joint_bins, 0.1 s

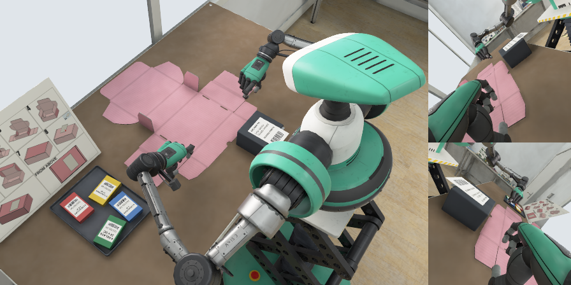R joints 20 59 -14 115 109 -75 -62, 389 -176 48, -1 28 -96, -1 96 28, 30, tips 15 16 107, 16 78 107, 6 44 74, -10 40 66, -21 39 59. L joints 20 68 -17 113 116 -71 -68, 391 205 46, 1 -27 -96, 1 96 -27, 29, tips 16 -16 107, 16 -78 108, 6 -44 75, -10 -40 66, -21 -39 60. Torso joints 231. Base. Camera -107 746 1164, 34 -49 -80, -80 -60 3

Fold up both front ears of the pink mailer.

128 128 128 128 128 128 128 79 128 128 128 128 128 128 128 128 128 128 128 128 128 128 128 128 128 128 128 128 128 128 79 128 128 128 128 128 128 128 128 128 128 128 128 128 128 128 128 128 128 128
